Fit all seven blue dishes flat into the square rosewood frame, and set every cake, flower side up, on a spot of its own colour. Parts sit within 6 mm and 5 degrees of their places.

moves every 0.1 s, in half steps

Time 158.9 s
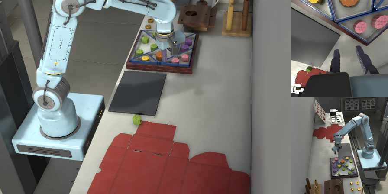C539 R504712563501600500587500549038e431635547

R447500389501520502500
R444500388498520501500
R446498393498520501500
R445498392500522500500
R447500389500522500500
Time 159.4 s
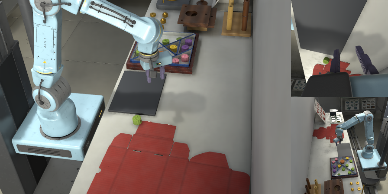C539 R489712532500600500595500531038e416631544

R445500390500520500500
R445502392500520500500
R449504395498520501500
R453510402499518503500
R464528428501512502500
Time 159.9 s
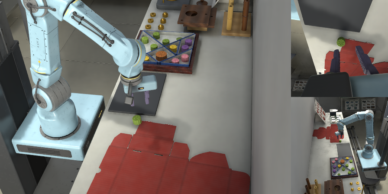C539 R476714504500600500599500513038e411630541

R477544455500508500500
R489540480
R496526495
R500512500
R502506499
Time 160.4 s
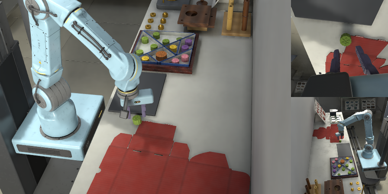C539 R473721500500600500599500511038e413631538

hold
hold
hold
R499508509498498501500
R499518515498496501500
R501526516500494500500
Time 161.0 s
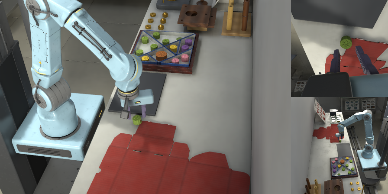C539 R473723501500600499599500513038e414631538

R501532510
R504524505500498500500
R508512504
R505504503
hold
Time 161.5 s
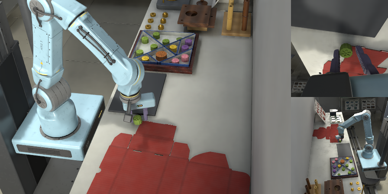C539 R475728503500600499599500515038e416632536

hold
R500500500500500500490
hold
hold
R500500500500500500497
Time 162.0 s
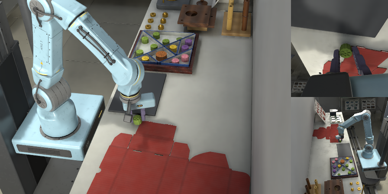C539 R475729503500600499599500515029e416632536

hold
hold
hold
hold
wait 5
R500488500
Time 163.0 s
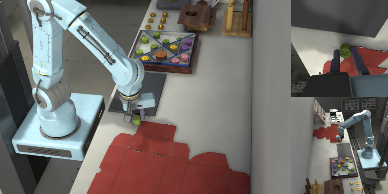C539 R475728503500600499599500515027e416632536

R500470500
R501446504
R507428515
R516436543500498500500
R527458571500496500500
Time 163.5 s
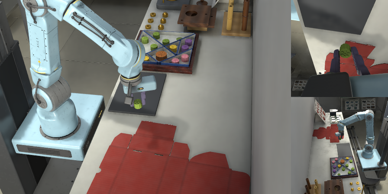C539 R477713510500600499599500516027e410630541

R537478593500496500500
R540494603501496502500
R542500610501496502500
R539500607502496499500
R540500609502496499500
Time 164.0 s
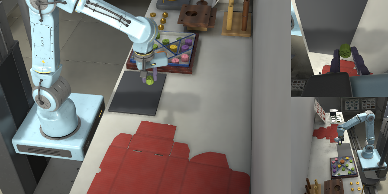C539 R487712538500600499598500519027e412630545

R542500610500496500500
R542502608500496500500
R539500607502496499500
R539500607502496499500
R541500606500494500500
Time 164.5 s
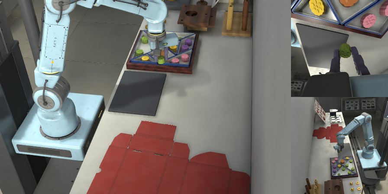C539 R499712569500600499597501523027e424633548

R541500606
R540502609502496499500
R540502609502496499500
R541500605500496500500
R539500607500496500500
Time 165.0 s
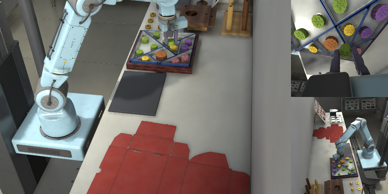C539 R509711595499600499596501527027e441640556

R540502609499494498500
R537502601
R535504594502496499500
R529516575
R521528550500498500500
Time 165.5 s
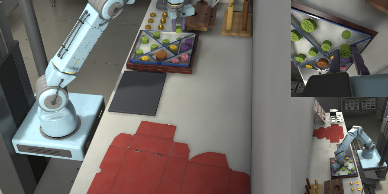C539 R518714623500600500595500531027e457651570

R511526526
R505520509
R500510500
R500506500
R500502500
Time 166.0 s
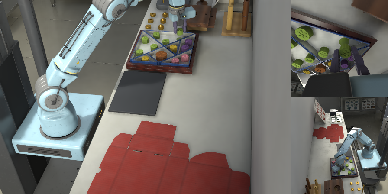C539 R519718626500600499595500531027e459654573

hold
hold
hold
R500512500
R500524500
R500530500
